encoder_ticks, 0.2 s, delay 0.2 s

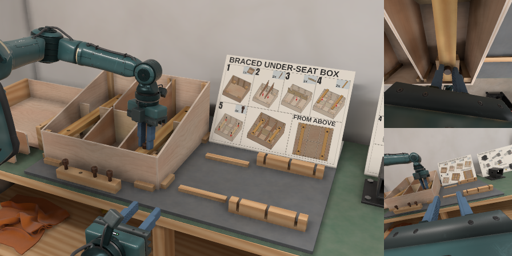R joints 18 51 -61 125 -76 -10 -65, 385 -29 182, 58 82 0, 82 -58 0, 40. L joints 73 69 -84 98 88 -83 69, 427 369 122, -8 -7 -99, 64 -77 0, 21. Torso joints 501. Base. Camera 331 -756 723, 18 88 -44, 98 -20 1
2250,2634,1350,3468,1186,1932,1310,40,2881,2831,1087,3161,3052,1107,2828,21,501,0,0,2048

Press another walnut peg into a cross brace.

2248,2633,1351,3467,1184,1933,1311,40,2881,2831,1087,3161,3054,1106,2827,32,501,0,0,2048
